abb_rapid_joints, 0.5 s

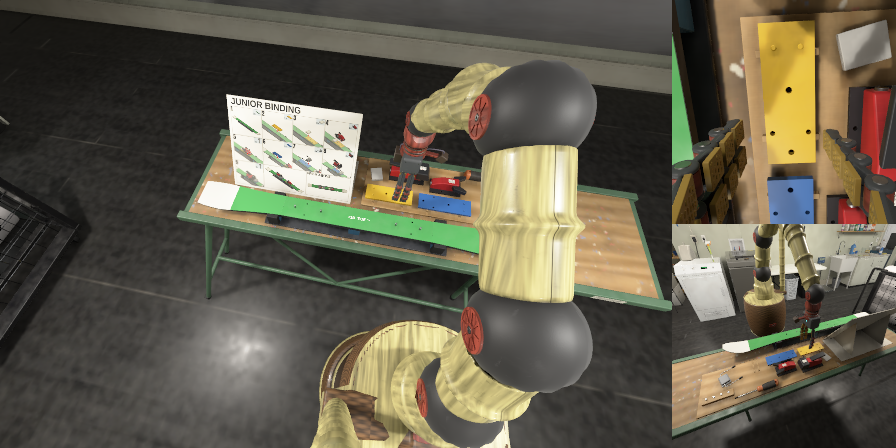R joints -6 19 32 87 0 42 -80, 609 66 89, -1 0 -100, 100 -7 -1, 72. Torso joints 261. Base. Camera 42 201 874, 45 6 -89, 14 -99 0
MoveAbsJ [-6.4,19.2,32.2,87.1,0.2,41.7,-79.9], vmax, fine, tool0;
g_MoveTo 71.8;
Set_torso [260.7];
Set_base [0.0,0.0,0.0];

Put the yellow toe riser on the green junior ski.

MoveAbsJ [-6.4,21.0,32.6,86.1,0.2,40.6,-79.9], vmax, fine, tool0;
Set_base [-0.2,0.2,0.0];
